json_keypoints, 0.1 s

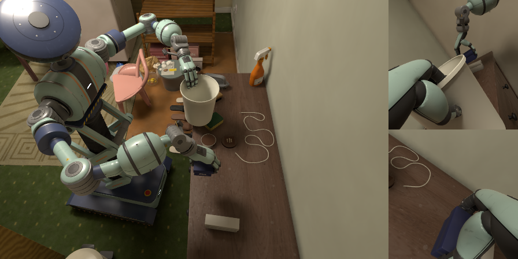R 673 -223 170, -8 -2 -100, 99 13 -8, 64, tips 15 9 124, 20 88 126, 4 88 125, -12 89 122. L 531 161 210, 23 -39 -89, -47 76 -45, 0, tips 15 -40 123, 22 -57 124, 4 -50 125, -13 -51 122. Camera 769 -703 1043, -15 59 -80, 98 21 -3
{"right": {"points": [683.2, -221.2, 289.5, 631.8, -228.7, 173.4, 715.2, -217.7, 166.4], "thumb": [15.5, 8.7, 124.5], "index": [20.5, 88.2, 125.7], "middle": [3.9, 88.1, 125.2], "ring": [-12.2, 88.7, 122.0]}, "left": {"points": [504.3, 208.5, 317.3, 526.8, 168.9, 205.9, 536.2, 153.7, 214.9], "thumb": [15.4, -40.4, 123.4], "index": [21.7, -56.9, 123.9], "middle": [4.2, -50.2, 124.5], "ring": [-12.5, -50.8, 121.5]}}

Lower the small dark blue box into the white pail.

{"right": {"points": [676.0, -181.6, 327.4, 629.4, -192.2, 211.9, 697.0, -177.8, 204.3], "thumb": [14.4, 22.7, 123.5], "index": [20.5, 81.2, 125.7], "middle": [4.0, 83.7, 124.6], "ring": [-12.1, 86.9, 122.1]}, "left": {"points": [503.8, 208.8, 317.7, 526.7, 168.8, 206.5, 536.1, 153.7, 215.7], "thumb": [12.0, -59.3, 115.0], "index": [20.4, -47.7, 120.7], "middle": [4.9, -40.4, 118.7], "ring": [-11.6, -48.0, 120.5]}}
